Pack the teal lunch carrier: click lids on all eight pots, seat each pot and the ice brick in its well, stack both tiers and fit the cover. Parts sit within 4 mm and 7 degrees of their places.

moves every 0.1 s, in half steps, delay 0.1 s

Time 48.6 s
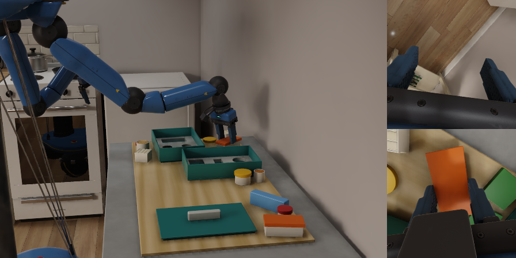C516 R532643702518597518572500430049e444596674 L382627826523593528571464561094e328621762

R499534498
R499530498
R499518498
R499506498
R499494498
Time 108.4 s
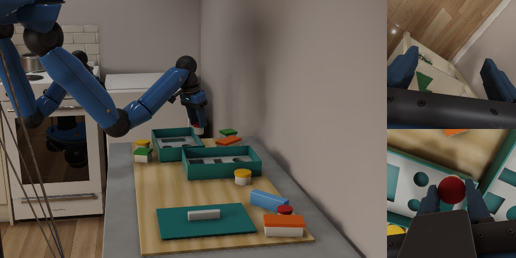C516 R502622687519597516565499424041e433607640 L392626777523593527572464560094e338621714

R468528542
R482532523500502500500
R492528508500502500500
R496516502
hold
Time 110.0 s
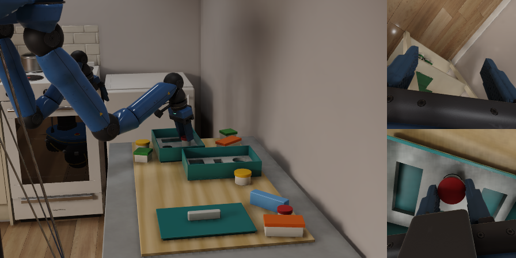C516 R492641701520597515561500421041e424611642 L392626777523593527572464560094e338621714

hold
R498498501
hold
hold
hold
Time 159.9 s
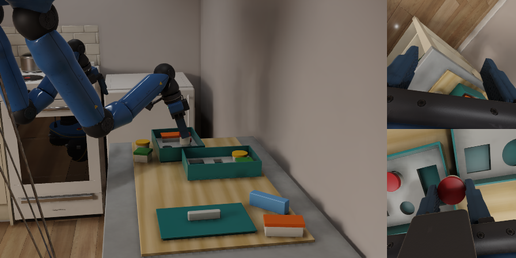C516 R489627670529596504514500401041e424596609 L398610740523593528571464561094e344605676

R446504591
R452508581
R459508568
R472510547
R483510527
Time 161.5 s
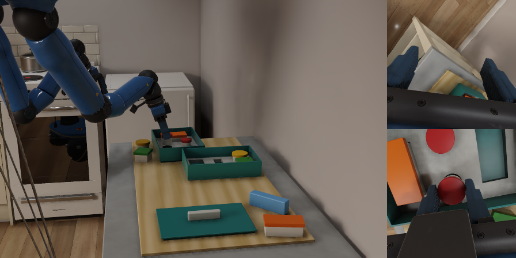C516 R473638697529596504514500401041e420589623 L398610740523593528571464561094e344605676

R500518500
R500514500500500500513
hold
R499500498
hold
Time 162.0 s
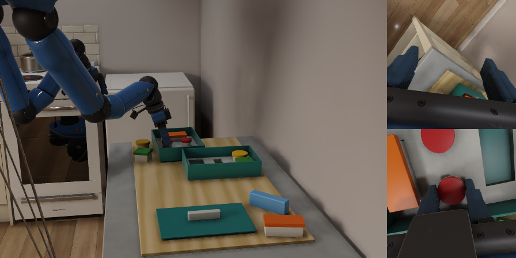C516 R473643697529596504514500401041e420589623 L398610740523593528571464561094e344605676

hold
hold
hold
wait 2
R500486500
R500470500
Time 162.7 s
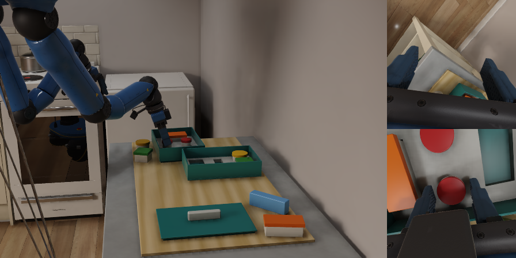C516 R473643697529596504514500401054e420590623 L398610740523593528571464561094e344605676

R498454501499500503500
R494442501499500507522
R481448502498502512500
R460466504498500516500
R435486506495500519500
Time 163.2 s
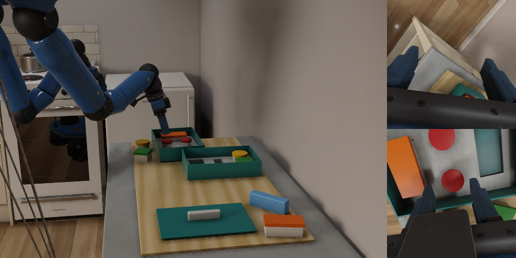C516 R471631697524597503513500401059e421588625 L398610740523593528571464561094e344605676

R419506509495500524500
R427526507497500523500
R445540504497500519500
R470540502497500514500
R489530500498500512500
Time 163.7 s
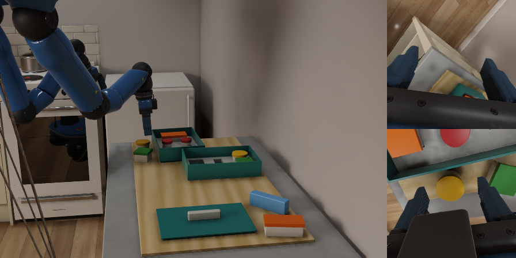C516 R453634699505600500514500401076e419588627 L398610740523593528571464561094e344605676

R500514500
hold
hold
hold
R490504502
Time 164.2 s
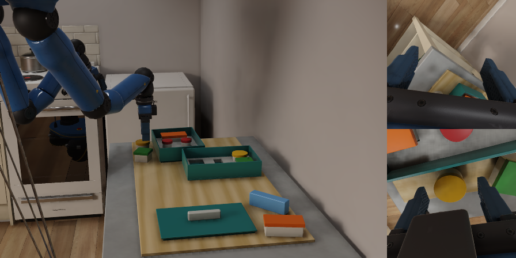C516 R452638699500600500514500401076e419587627 L398610740523593528571464561094e344605676

R484510503
R486520504
R490526502
R496522502502500499500
R498516501502500499460
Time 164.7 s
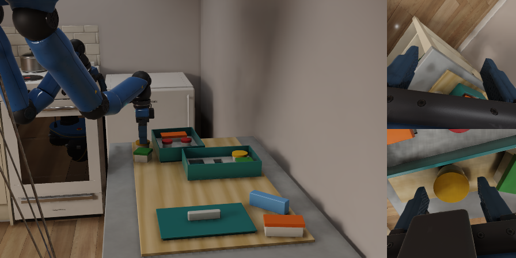C516 R449642700500600499514500401076e418588627 L398610740523593528571464561094e344605676

R500510500500500500460
R500506500500500500460
R500502500
hold
hold
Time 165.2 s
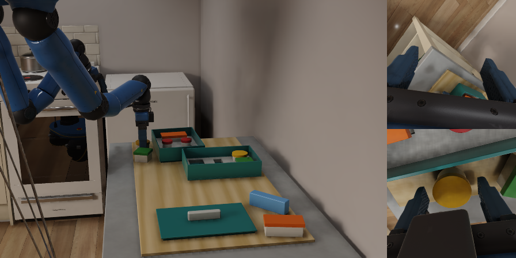C516 R449645700500600500514500401076e418588626 L398610740523593528571464561094e344605676

hold
R500500500500500500460
R500500500500500500460
R500500500500500500490
R500500500500500500490
R500500500500500500490
R500498500
R500486500500502500500
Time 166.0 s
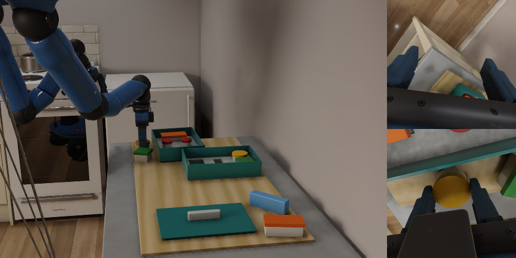C516 R449645700500600500514500401055e418588626 L398610740523593528571464561094e344605676

R500468500500504500500
R503444497500510500500
R506424493500516500500
R514422483500518500500
R526434474500520500500
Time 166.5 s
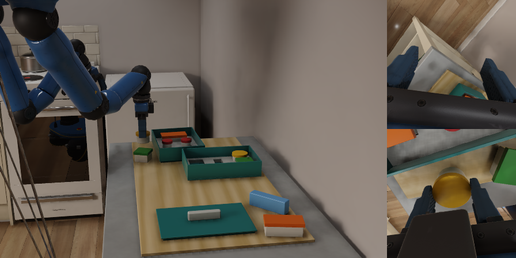C516 R449634700500600500506500400055e418588627 L398610740523593527571464561094e344605676

R538458462502520499500
R549482451504518498500
R560496437506520498500
R569498427505522496500
R573498423505524496500
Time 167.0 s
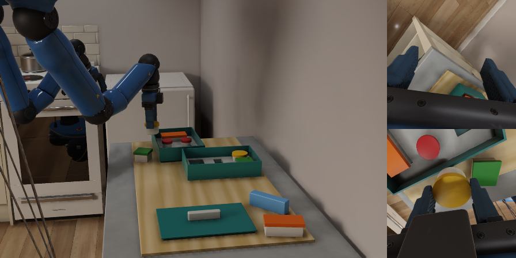C516 R461624688502600504487504401055e422591620 L398610740523593527571464561094e344605676

R574500425505526496500
R572500425505524496500
R572500425503524497500
R574500425501526497500
R574500425499526498500
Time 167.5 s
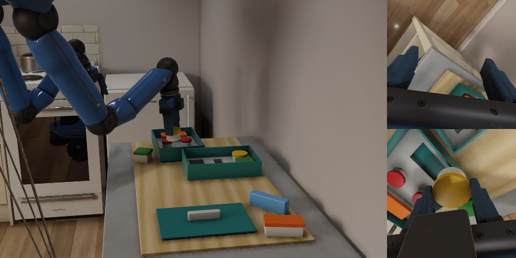C516 R482624666506600507464509407055e427595608 L398610740523593527571464561094e344605676

R572500425498524501500
R567502432495522504500
R551516447492518508500
R534528463493514509500
R517530479494510507500
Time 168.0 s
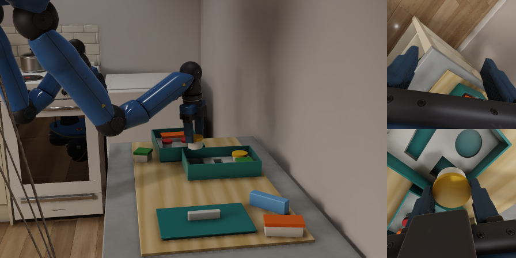C516 R500626647504600503445505417055e436594602 L398610740523593528571464561094e344605676

R508526492495508504500
R502514499
hold
hold
R499498498
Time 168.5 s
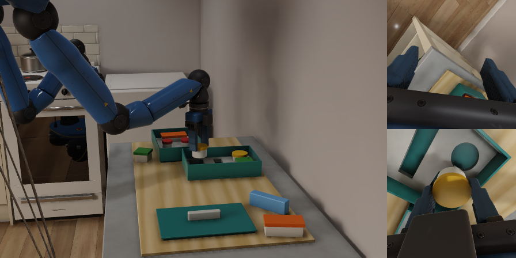C516 R503631645500600500439500420055e438593602 L398610740523593528571464561094e344605676

hold
hold
hold
R499500487
R499502472
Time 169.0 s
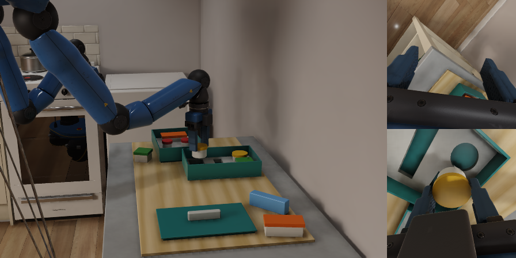C516 R503631644500600500440500420055e438593602 L398610740523593528571464561094e344605676

R500510461
R501522456
R500536470
R500542489
R499536498
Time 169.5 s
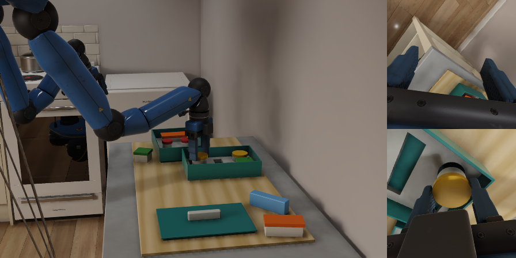C516 R503638635500600500440500420055e435596597 L398610740523593528571464561094e344605676

R500526500
R500520500
R500516500500500500510
hold
R499502498
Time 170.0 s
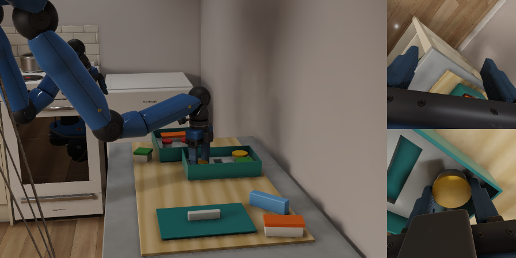C516 R503643635500600500440500420056e434596596 L398610740523593528571464561094e344605676

hold
hold
hold
R498498501
hold
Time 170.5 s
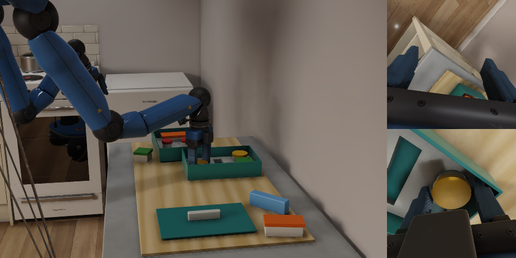C516 R503644635500600500440500420065e434597596 L398610740523593528571464561094e344605676

hold
hold
R500486500
R500470500
R501458497
R505452491499500498483
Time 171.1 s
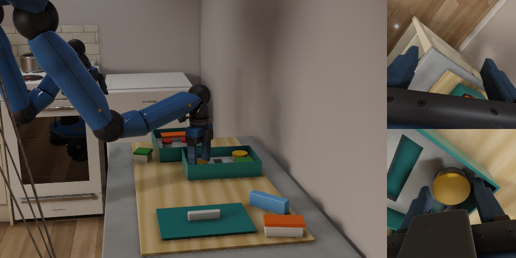C516 R503641635500600500440500420065e435596596 L398610740523593528571464561094e344605676

R520460472498500496500
R536472452496500495500
R550484433493502494500
R561490419492502492500
R564494411493500490500
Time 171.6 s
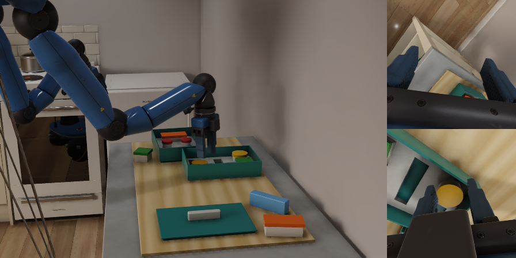C516 R510631625504600497439500421048e438595594 L398610740523593527571464561094e344605676

R562496412493500490500
R562500412492502491500
R565500413492500491500
R565502413493500490500
R565506413493502490500
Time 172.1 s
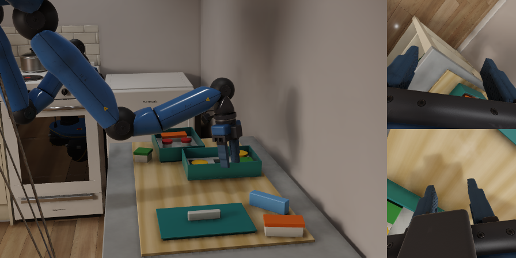C516 R528631600512599490439500421048e446592587 L398610740523593528571464561094e344605676

R565508413493502490500
R562512417494500492500
R553516427492500492500
R544520440494500492500
R527524462497500493500
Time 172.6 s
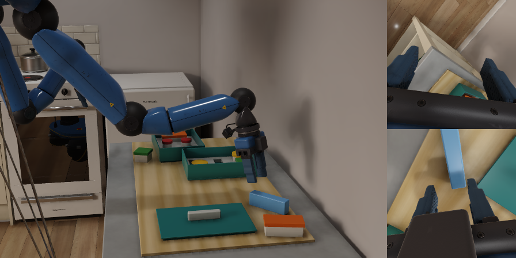C516 R545634577520597484438500422048e455586579 L398610740523593528571464561094e344605676

R514520483
R505512496
hold
hold
hold
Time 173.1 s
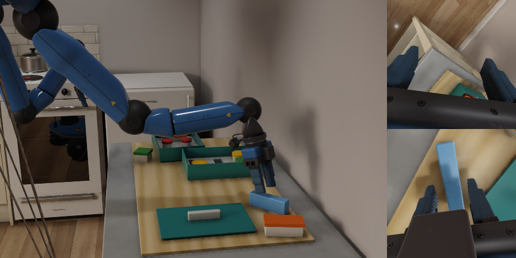C516 R549638571523596483438500422048e456585577 L398610740523593528571464561094e344605676

R505504496498500501500
R511510491
R509520492
R507526495499500498500
R501524497
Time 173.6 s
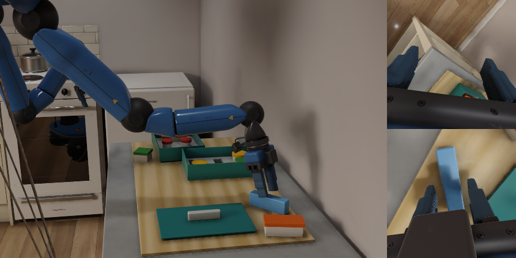C516 R551642570522596482438499422048e458583577 L398610740523593528571464561094e344605676

R500514500500500500460
R500508500500500500460
R500506500500500500460
hold
hold
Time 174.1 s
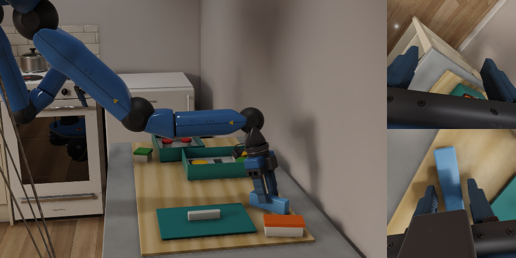C516 R551645570523596481438499422041e458583577 L398610740523593528571464561094e344605676

R500498500500500500466
hold
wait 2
R498488501500498500500
R498478501500494500500
R498472501500486500500
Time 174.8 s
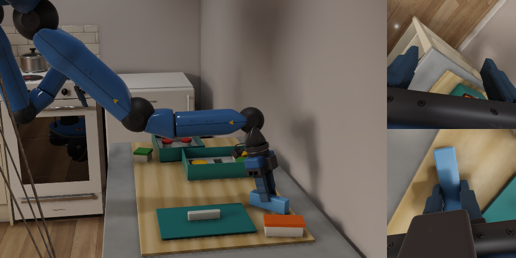C516 R551644570523596482438499421027e458583577 L398610740523593528571464561094e344605676

R498466505500476500500
R495462513500468500500
R493464518500466500500
R490468526500466500500
R487472532500464500500
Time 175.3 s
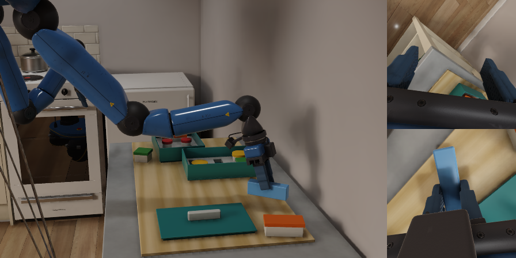C516 R550636573527596488459500409027e455586576 L398610740523593528571464561094e344605676

R487478536500464500500
R487482536500464500500
R486484539500464500500
R484488539500466500500
R484490539500466500500
